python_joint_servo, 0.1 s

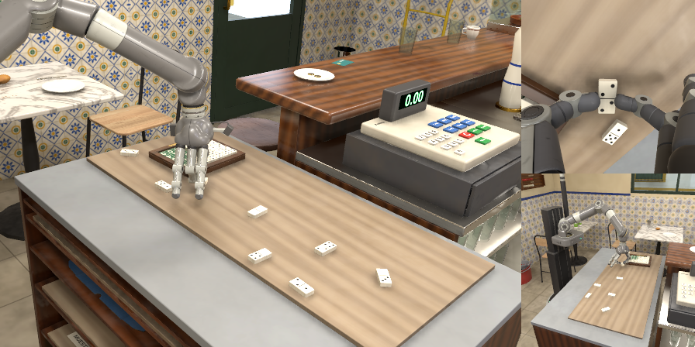R joints -41 61 -57 87 31 68 85, 688 27 47, 4 -12 -99, -64 -77 7, 18, tips 0 -23 158, 30 110 169, 0 18 160, -30 110 169. Torso joints 827. Base. Camera 80 -1200 738, 49 75 -44, 85 -52 7
arm.servo_j([-0.715, 1.068, -0.990, 1.521, 0.542, 1.185, 1.485])
arm.gripper.move(0.018)
arm.move_thumb(0.000, -0.023, 0.158)
arm.move_index(0.030, 0.110, 0.169)
arm.move_middle(0.000, 0.018, 0.160)
arm.move_ring(-0.030, 0.110, 0.169)
torso.move(0.827)
base.move(0.000, 0.000, 0.000)

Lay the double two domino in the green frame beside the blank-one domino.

arm.servo_j([-0.740, 1.049, -0.971, 1.436, 0.458, 1.234, 1.425])
arm.gripper.move(0.003)
arm.move_thumb(0.000, -0.020, 0.157)
arm.move_index(0.030, 0.109, 0.169)
arm.move_middle(0.000, 0.014, 0.158)
arm.move_ring(-0.030, 0.109, 0.169)
